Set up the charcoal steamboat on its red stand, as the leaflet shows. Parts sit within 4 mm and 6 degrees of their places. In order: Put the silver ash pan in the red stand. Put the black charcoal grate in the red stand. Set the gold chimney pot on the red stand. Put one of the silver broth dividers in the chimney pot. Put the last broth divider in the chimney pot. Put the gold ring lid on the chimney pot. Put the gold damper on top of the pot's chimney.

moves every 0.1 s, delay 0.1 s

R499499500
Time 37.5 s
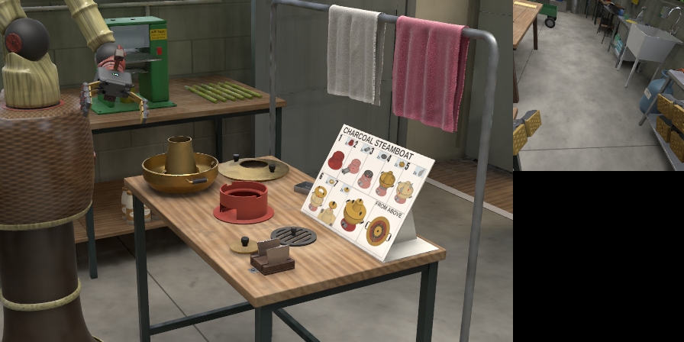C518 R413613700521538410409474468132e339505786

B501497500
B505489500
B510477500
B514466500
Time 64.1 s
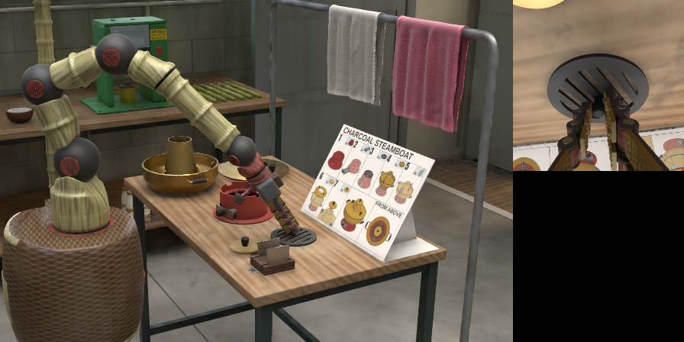C518 R526701734552584516470501595015e408580732

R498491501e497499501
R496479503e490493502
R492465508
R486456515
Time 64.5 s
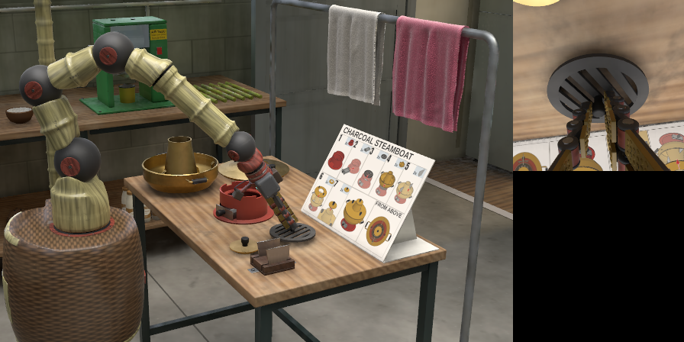C518 R525696735552584516470501595016e405579733

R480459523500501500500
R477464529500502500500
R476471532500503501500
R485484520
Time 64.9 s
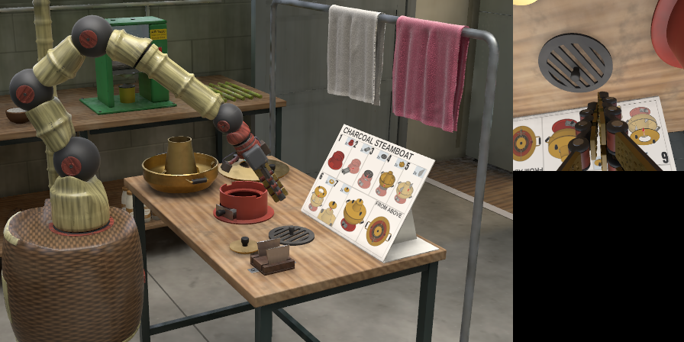C518 R516679746553583514472501596000e392569735

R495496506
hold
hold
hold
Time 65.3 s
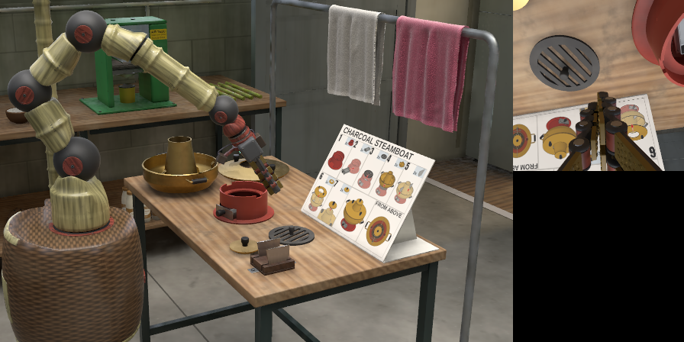C518 R514677749553584514473501596000e388566736

R501501493500500500538
R505506485500499500500
R509515478501498500500
R511522475501498500500
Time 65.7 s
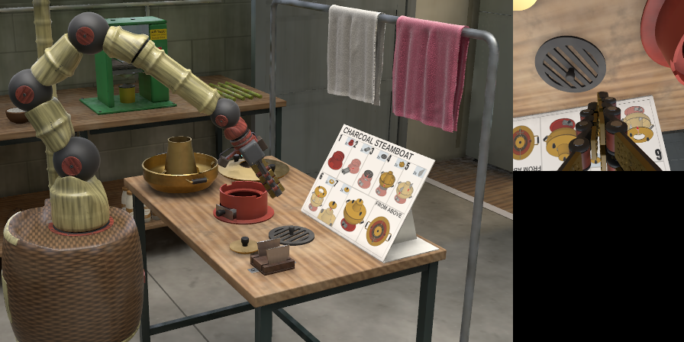C518 R516679745552584514472501596000e390567736

R510523477501498499500
R507520481
R504515487
R502510492499500500500
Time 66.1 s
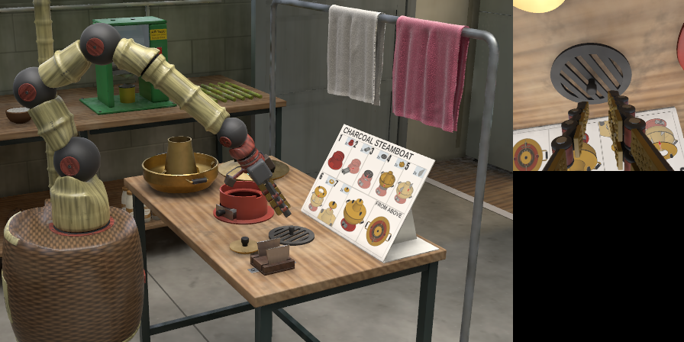C518 R520690736552584517470499595029e397574733

R501504496
hold
hold
hold
R501506501
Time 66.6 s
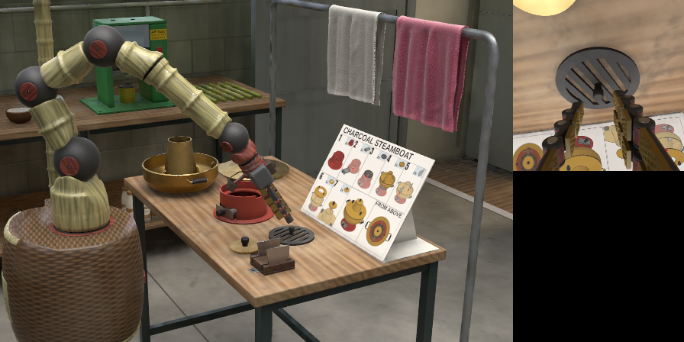C518 R521692735552584516470500595038e399575733

R503514502500500499500
R505517502
R505514501
R504511501
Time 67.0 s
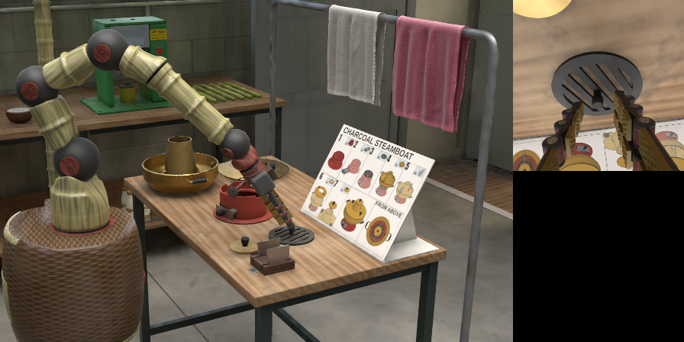C518 R523697735552584516470500595038e403578733

R504508502
hold
R500499500
hold
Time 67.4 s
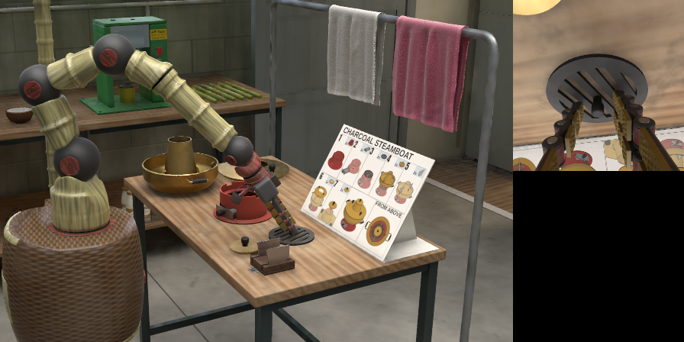C518 R525701736552584516470500595038e406581733

hold
hold
hold
R499499500500500500462
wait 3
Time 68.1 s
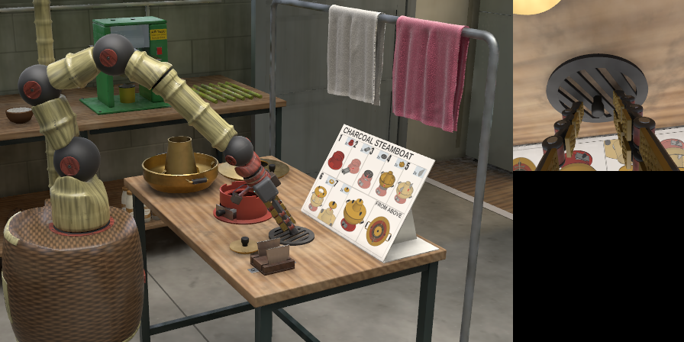C518 R525701736553584516470500595038e406581733

hold
hold
hold
hold
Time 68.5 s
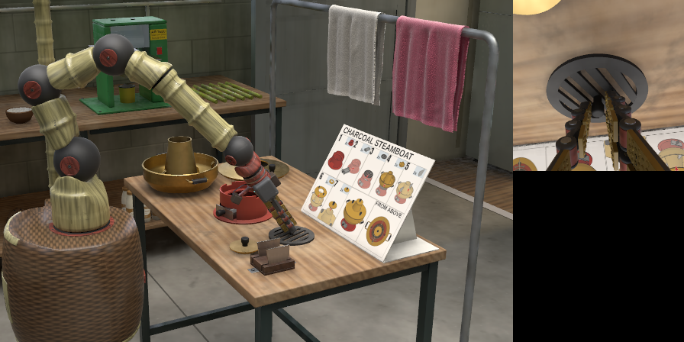C518 R525701736553584516470500595016e406581733

hold
hold
R498492501
R497480503
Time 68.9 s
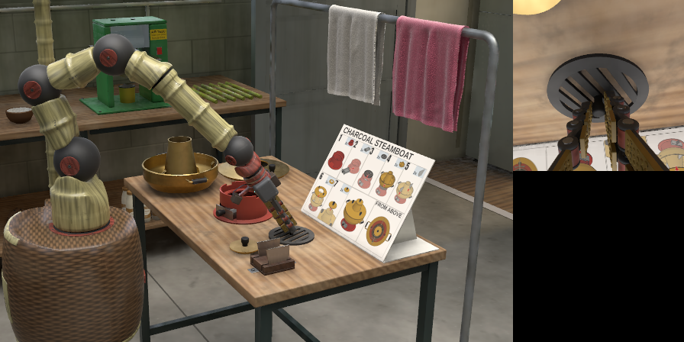C518 R525701736553584516470500595015e406581733

R494466509
R488456516
R483455523500501500500
R480458528500503500500
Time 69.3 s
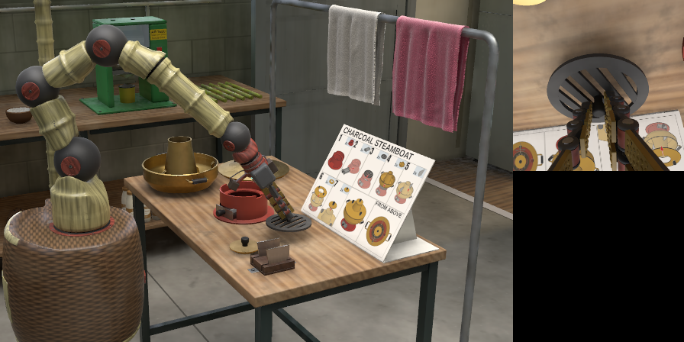C518 R522690740553584516470501595015e399573734

R477465532500505500500
R474470535500505500500
R471477538501504500500e472489502
R470483539501504500500e473496500
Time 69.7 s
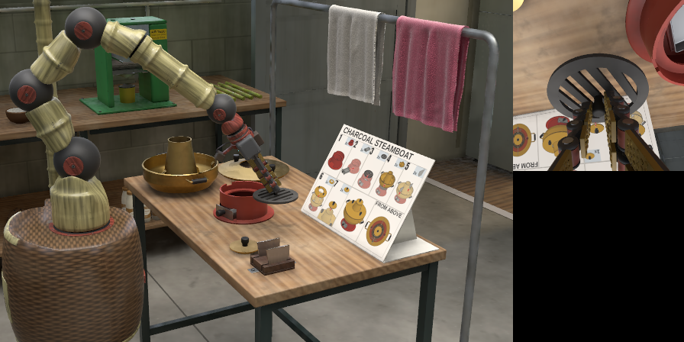C518 R512675753554584512476501597015e386563737

R469490539500504500500
R469497540500503500500
R471504537
R476509530501500500500
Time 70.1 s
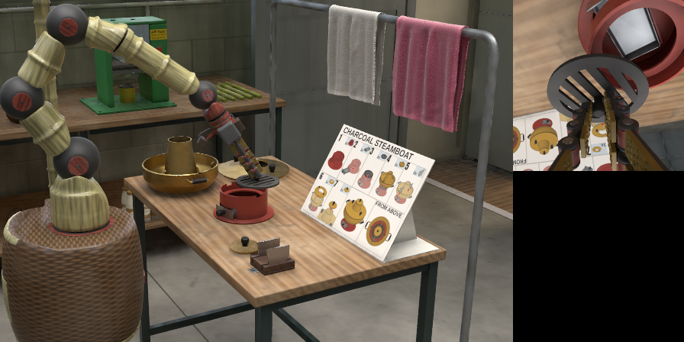C518 R498671771554583508482501598015e375562736

R482511522
R488510513
R493506507
hold
